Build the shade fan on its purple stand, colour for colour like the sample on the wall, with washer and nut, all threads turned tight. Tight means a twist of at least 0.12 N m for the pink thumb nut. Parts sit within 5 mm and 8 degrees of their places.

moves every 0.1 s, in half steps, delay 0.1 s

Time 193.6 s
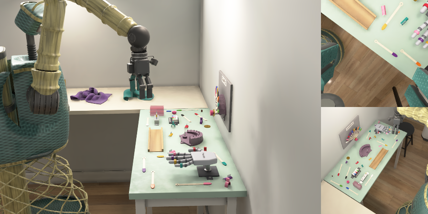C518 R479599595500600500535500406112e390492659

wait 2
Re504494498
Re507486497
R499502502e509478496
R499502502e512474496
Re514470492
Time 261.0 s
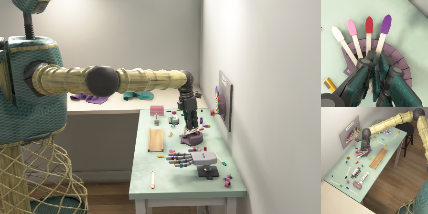C518 R536652647519598508538500407008e447575553

R497502498507500485500
R494502501506500487500
R494502501504500490500
R499500502
R503502502
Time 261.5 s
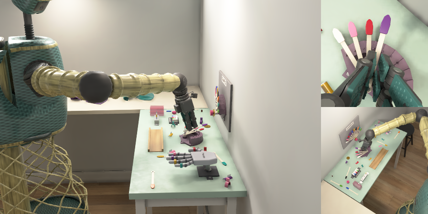C518 R535653647529595512538500408008e442578549

R502502501498500503500
R498502499499500506500
R500504500499500506500
R502504501497500505500
R501508503496500507500
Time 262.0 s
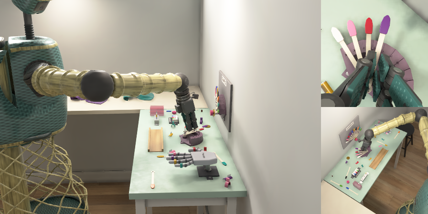C518 R535654646524596510538500408008e444576551

R501514503497500508500
R502518501497500508500
R501516503496500510500
R501510503496500507500
R501506503497500505500
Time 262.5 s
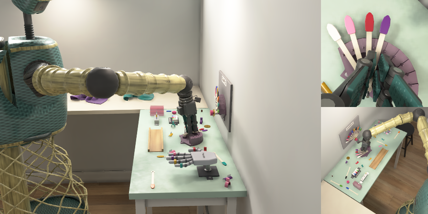C518 R536658647517598507538500408008e448575555

hold
hold
hold
R500500500500500500507
hold
hold
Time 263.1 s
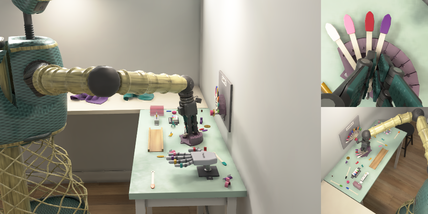C518 R536658647516599507538500408011e449574555

R499500502
R499490502
R499474502
R492456521e501490503
R476442553498504499500e512482515
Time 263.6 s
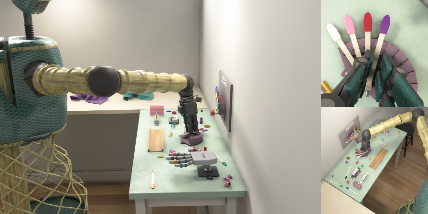C518 R536655647516599507538500407015e449573555

R460452586498508499521
R453474610500510500500
R446492620500512500500e547462560
R446498620500514500500e550466567
R446500620502514501500e554470579
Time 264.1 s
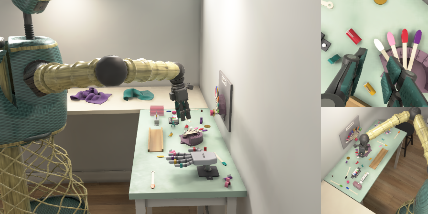C518 R524647673517598505530499405036e459564569

R447500623502514501500e555466586
R447498623500514500500e553464592
R445498621500514500500e551466600
R445500621502514501500e547472605
R446500620502514501500e544474608
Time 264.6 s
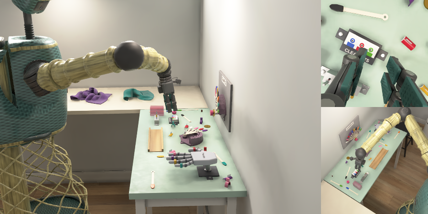C518 R510647705517598502516499401036e474555595

R446500620502514501500e539474614
R446498620503514499500e533476617
R447498618501512498500e528482617
R449500612500510500500e522486615
R458500594502508501500e515490597
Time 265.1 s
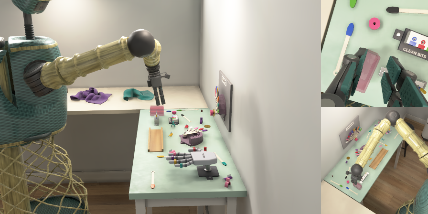C518 R496647737518598500504499400036e482549627

R472500563502506501500e507494564
R483498534e505498534
R494498513
hold
hold
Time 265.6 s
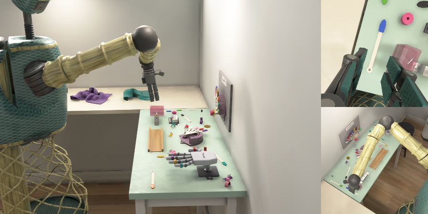C518 R490647749517598500500500400036e484548637

R500500500
hold
hold
R501500498
hold
hold
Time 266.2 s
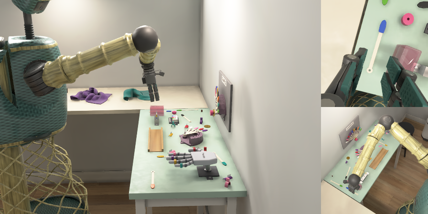C518 R491647749517599500500500400036e484548636

hold
R507506500500500500479
R514516500
R513540501
R506560501e511530512
R502562501e511532512
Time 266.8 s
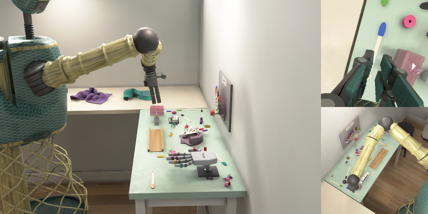C518 R493655749517599500500500400015e485552638

R500554500e510530511
R500538500e507520507
R497526501e506516506
R499514502
R500510500
